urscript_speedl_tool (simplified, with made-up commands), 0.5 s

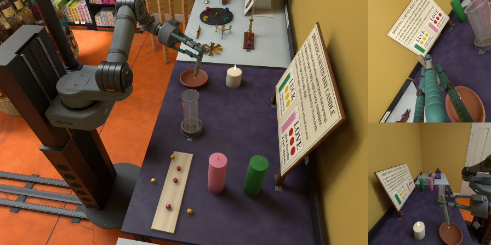R 36 688 998, 80 18 -57, -59 7 -81, 33. Base. Camera 914, -4 76 65, 100 5 0

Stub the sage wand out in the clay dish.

speedl(in_tool([-0.054, -0.018, -0.008, 0.00, -0.01, 0.00]), a=5)
rq_move(200)
set_base([0.000, 0.000, 0.000])
